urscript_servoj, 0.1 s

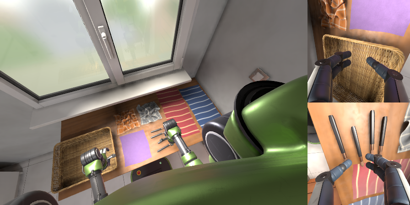R joints -1 -24 103 0 -107 2, 272 -221 97, 20 -2 -98, 98 0 20, 32, tips 0 -25 145, 12 24 147, -12 24 147. L joints 8 -29 117 1 -101 -8, 314 236 160, 45 -4 -89, -89 -1 -45, 36, tips 0 27 146, 12 -26 146, -12 -26 146. Torso joints 798. Base. Head -22 59. Camera 101 -25 1038, 48 -19 -86, -37 -93 0
servoj([-0.0216, -0.4186, 1.8024, -0.0086, -1.8720, 0.0303]) # right
rq_move(190) # right
set_thumb([0.000, -0.025, 0.145]) # right
set_index([0.012, 0.024, 0.147]) # right
set_middle([-0.012, 0.024, 0.147]) # right
servoj([0.1325, -0.4997, 2.0335, 0.0093, -1.7678, -0.1481]) # left
rq_move(183) # left
set_thumb([0.000, 0.027, 0.146]) # left
set_index([0.012, -0.026, 0.146]) # left
set_middle([-0.012, -0.026, 0.146]) # left
set_torso([0.798])
set_base([0.000, 0.000, 0.0000])
set_head([-0.3799, 1.0262])

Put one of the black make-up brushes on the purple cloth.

servoj([-0.0213, -0.4301, 1.8130, -0.0087, -1.8667, 0.0301]) # right
rq_move(191) # right
set_index([0.012, 0.024, 0.146]) # right
set_middle([-0.012, 0.024, 0.146]) # right
servoj([0.1347, -0.5123, 2.0436, 0.0092, -1.7610, -0.1504]) # left
rq_move(182) # left
set_base([0.014, 0.002, -0.0053])
